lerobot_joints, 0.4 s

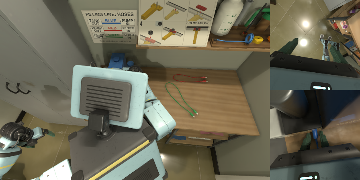R joints 114 17 -111 72 -112 73 -80, 657 -167 39, 38 -28 -88, -60 -80 0, 30. L joints 123 83 -76 131 -73 107 -129, 327 371 237, 0 0 -100, 0 -100 0, 110. Torso joints 434. Base. Camera -120 -61 1030, 48 -23 -85, -52 -85 -6
{"right_j1.pos": 114.4, "right_j2.pos": 17.3, "right_j3.pos": -111.3, "right_j4.pos": 72.3, "right_j5.pos": -112.3, "right_j6.pos": 72.9, "right_j7.pos": -79.8, "right_grip.pos": 27, "left_j1.pos": 123.3, "left_j2.pos": 83.1, "left_j3.pos": -75.6, "left_j4.pos": 131.4, "left_j5.pos": -72.8, "left_j6.pos": 107.0, "left_j7.pos": -129.0, "left_grip.pos": 100, "t1.pos": 433.8, "forward.pos": 0.0, "left.pos": 0.0, "turn_left.pos": 0.0}

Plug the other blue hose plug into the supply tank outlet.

{"right_j1.pos": 116.0, "right_j2.pos": 18.0, "right_j3.pos": -110.8, "right_j4.pos": 75.0, "right_j5.pos": -111.7, "right_j6.pos": 74.6, "right_j7.pos": -78.9, "right_grip.pos": 27, "left_j1.pos": 123.3, "left_j2.pos": 83.2, "left_j3.pos": -75.6, "left_j4.pos": 131.5, "left_j5.pos": -72.7, "left_j6.pos": 107.0, "left_j7.pos": -129.0, "left_grip.pos": 100, "t1.pos": 433.8, "forward.pos": 0.1, "left.pos": 0.0, "turn_left.pos": 0.0}
